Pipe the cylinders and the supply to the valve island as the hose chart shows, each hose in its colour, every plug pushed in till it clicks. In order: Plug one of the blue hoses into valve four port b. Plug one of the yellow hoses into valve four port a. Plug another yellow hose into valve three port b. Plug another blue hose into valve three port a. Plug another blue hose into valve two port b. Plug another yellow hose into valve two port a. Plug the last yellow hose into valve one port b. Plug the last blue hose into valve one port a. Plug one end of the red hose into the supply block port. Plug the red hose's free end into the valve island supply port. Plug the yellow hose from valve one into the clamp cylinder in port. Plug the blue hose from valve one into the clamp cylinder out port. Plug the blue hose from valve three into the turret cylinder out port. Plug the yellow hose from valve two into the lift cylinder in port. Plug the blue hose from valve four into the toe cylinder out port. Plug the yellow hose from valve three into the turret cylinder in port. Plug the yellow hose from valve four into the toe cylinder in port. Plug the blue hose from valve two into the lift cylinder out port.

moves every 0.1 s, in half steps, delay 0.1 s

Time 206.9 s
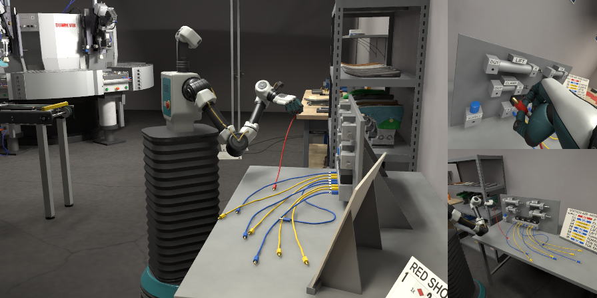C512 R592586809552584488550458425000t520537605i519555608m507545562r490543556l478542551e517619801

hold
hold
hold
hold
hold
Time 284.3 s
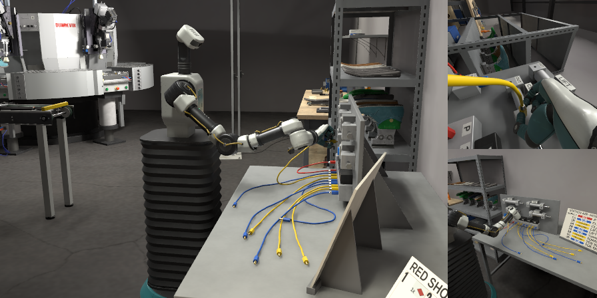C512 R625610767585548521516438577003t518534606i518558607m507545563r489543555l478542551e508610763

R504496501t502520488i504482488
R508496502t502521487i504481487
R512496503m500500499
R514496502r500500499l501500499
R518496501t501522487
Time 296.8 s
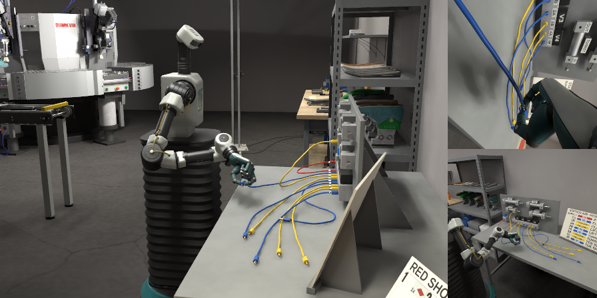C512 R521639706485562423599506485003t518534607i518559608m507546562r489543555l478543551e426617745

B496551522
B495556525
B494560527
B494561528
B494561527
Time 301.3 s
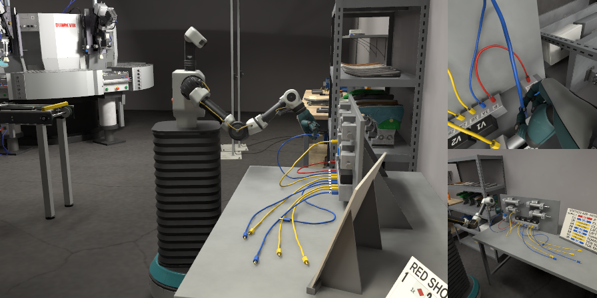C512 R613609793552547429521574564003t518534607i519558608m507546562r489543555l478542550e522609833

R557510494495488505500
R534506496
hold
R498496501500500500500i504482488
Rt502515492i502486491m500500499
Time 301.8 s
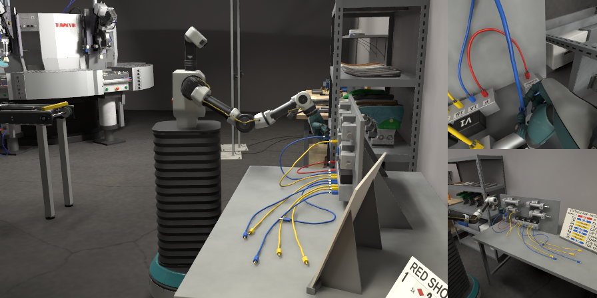C512 R624612793556547431513577563003t518534607i519558608m507546562r489543555l478542550e530599837

Rt502510495i502490494r500501499l500501499
Rt501509495i501491494r500501500
Rl501500500
R496494501m500500501l501499501
hold
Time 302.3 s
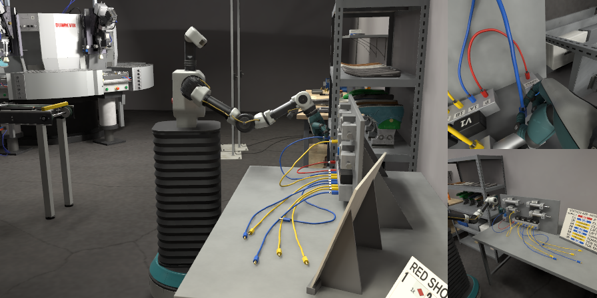C512 R624612792555547431513576563004t518533606i518558608m507546562r490544555l478542550e530599837

hold
hold
R507494504498492493500
R519494507497484487500
R519494505497488489500
R514494502
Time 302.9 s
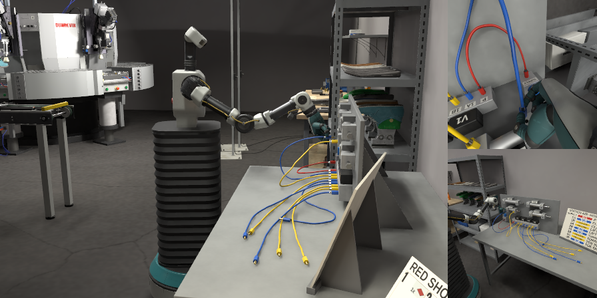C512 R626611793561544434513577563004t518533606i518558608m507546562r490544556l478542551e529600837

R510494502
R508496502
hold
hold
R500496502
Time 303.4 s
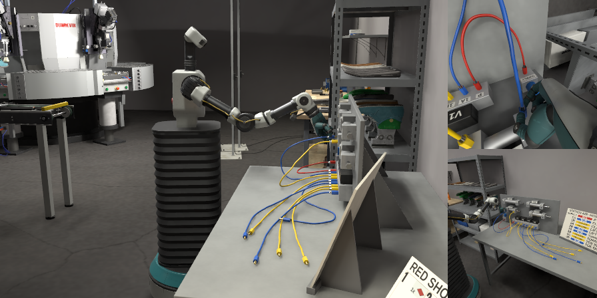C512 R629611793563542435513577563004t518533606i518558608m507546562r490544556l478542551e530598837

hold
hold
hold
R500496502
R500494500t500507497i502493496r500499500
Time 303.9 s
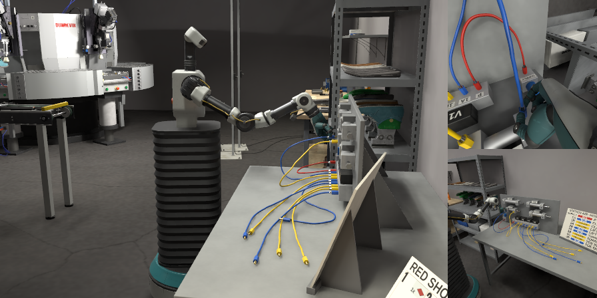C512 R629611793563542435513577563004t518533606i518558607m507546562r490544556l478542551e531598837

R502494500
hold
Rt500508496
hold
Rt500509496i500492496
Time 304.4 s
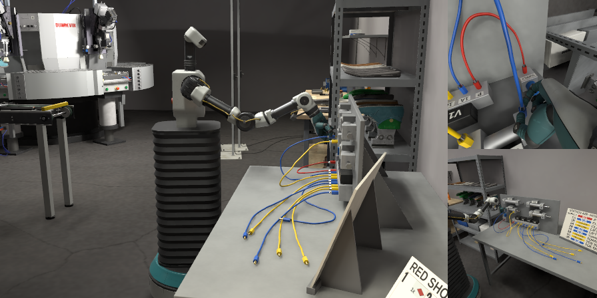C512 R629611793563542435513577563004t518533606i520558607m507546562r490543556l478542551e531598837

hold
R500496500t500511494i501490494m500499501
R502496500t502518490i504484490r500500501l500500501
R506496500t502520488i504482488
R510496501t502521487i504481487
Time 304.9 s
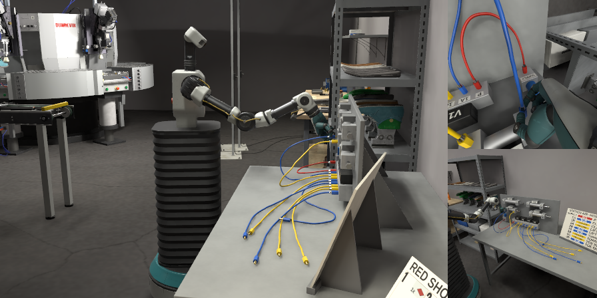C512 R630611792563542435513577563003t519534606i518558607m507545563r490543556l478542551e531597837

R510496501r500500499
R513496499m500500499l500500499
R516496500
R519496499
R521496499
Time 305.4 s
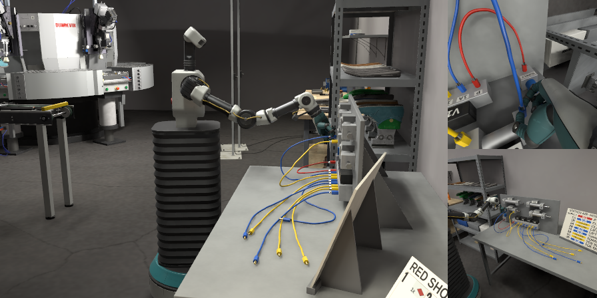C512 R632611792563542435513577563003t520533606i519558607m507545563r490543556l478542551e533595838

R518496501
R516496500
R516496500
hold
hold
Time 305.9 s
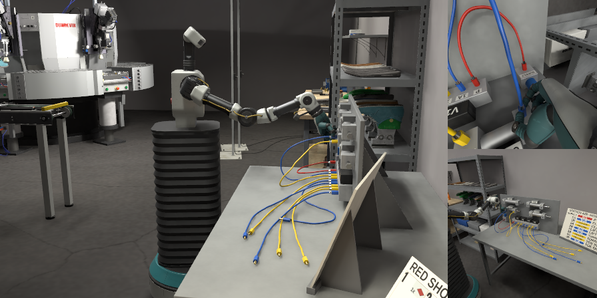C512 R633611792563542435513577563003t521533606i519558606m507545562r490543556l478542550e534592838

hold
R506496501
R498498501
R493498502
R491498504
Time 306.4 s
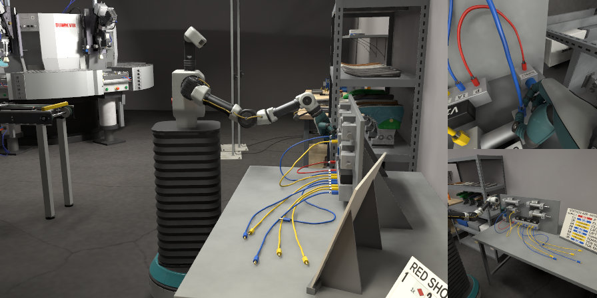C512 R633611792563542435513577563003t521533606i519558607m507545562r490543556l478542550e533594838

R491498504
hold
R493496504500500500500
hold
Rt500517490i503485490
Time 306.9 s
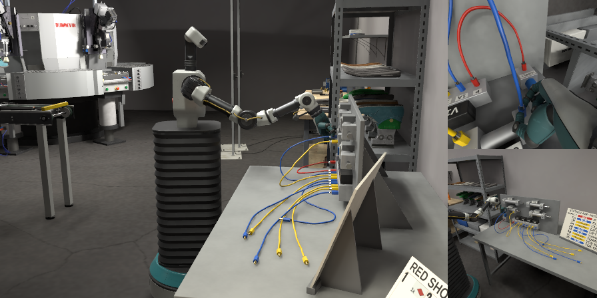C512 R632611792564542435513577563003t520534607i519558608m507545562r490543556l478542550e533595838

R497498503t500506497i501494497
R501498502t500499500i500501500
Rt500496500i500503500
Rt500495500i500505500
Rt498493500i499508500m500499505r500500503l501499504
Rt498496500i499506500m500499506r500499504l501499503
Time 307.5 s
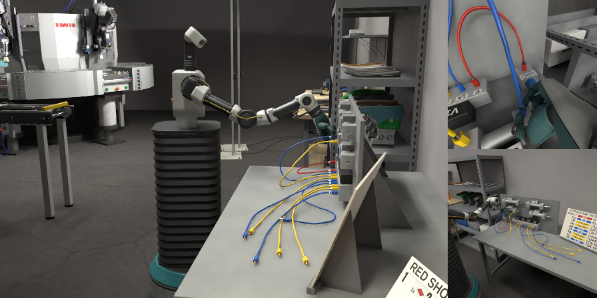C512 R633611792563542435513577563009t520529607i519562608m507545563r490543556l478542551e533594838

R498494501t498499500m500501507r500498507l501498505
Rm500500506r500499504l500499502
R490488508504504499500m499500505r500501503l500500502
R481480520511510497500r500500502l500500502
R471472526516518496500m500500502r500500502
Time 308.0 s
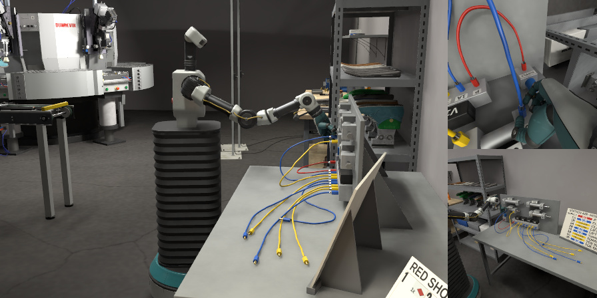C512 R632610792563543435514576564014t518527607i518567608m506544572r490541563l478540556e533594838

R464468526520522495500
R462462519524524494500r500500501l501500502
R460462511526526494500r500499501
R461464500526528496500
R459468492528528497500r500499501
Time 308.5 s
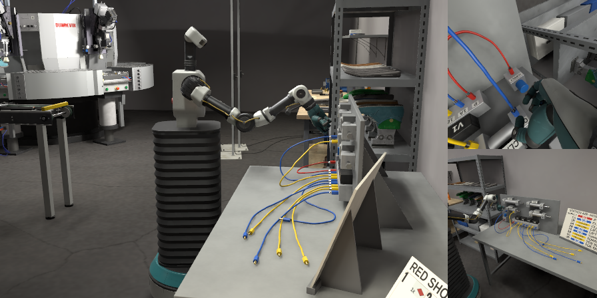C512 R623603797552553433531562572014t518527607i518567608m506544574r490541565l479539559e530599836

R459472483528528497500
R460478478526526496500
R461486474526526496500
R460492471527528499500
R460502471527526499500
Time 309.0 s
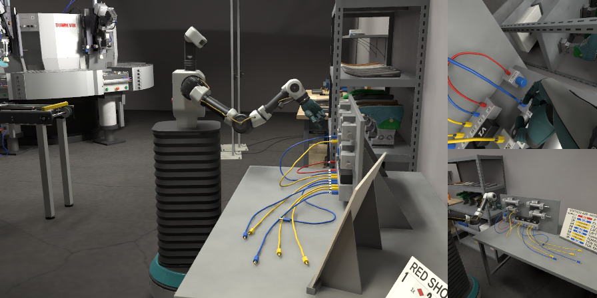C512 R613598792538567436551542575014t518527607i518567608m506544574r490540566l479540559e526599827

R460510471527526501500
R458518469527526501500
R458522469529526501500
R457526466528526503500
R454528463528526505500
